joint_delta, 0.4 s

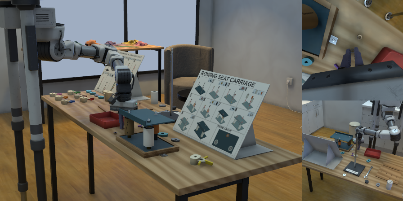R joints -27 83 108 135 107 83 31, 484 -213 29, 0 0 -100, -63 78 0, 12. Torso joints 603. Base. Camera -299 -1731 539, 51 83 -23, 85 -52 0

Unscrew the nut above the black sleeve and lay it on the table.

R502491522491521489500494 B500500500
